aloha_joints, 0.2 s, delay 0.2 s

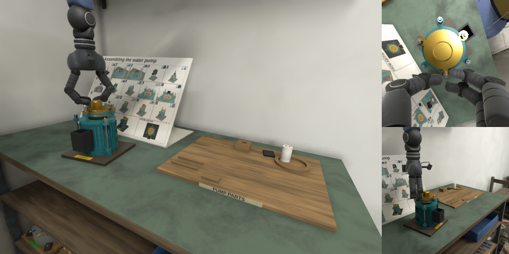R joints 90 20 -113 100 -68 -4 33, 710 -18 163, 0 0 -100, -72 69 0, 7, tips 0 -16 158, 15 17 161, -15 10 157. Torso joints 912. Base. Camera 142 -498 303, 93 20 -30, 22 -97 4
[1.577, 0.356, -1.964, 1.754, -1.186, -0.072, 0.579, 0.05, 0.000, -0.016, 0.158, 0.015, 0.017, 0.161, -0.015, 0.010, 0.157, 0.912, 0.000, 0.000, 0.000]

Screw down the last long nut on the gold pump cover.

[1.595, 0.340, -2.017, 1.754, -1.135, -0.061, 0.091, 0.06, 0.000, -0.016, 0.159, 0.015, 0.016, 0.160, -0.015, 0.015, 0.160, 0.924, 0.000, 0.000, 0.000]
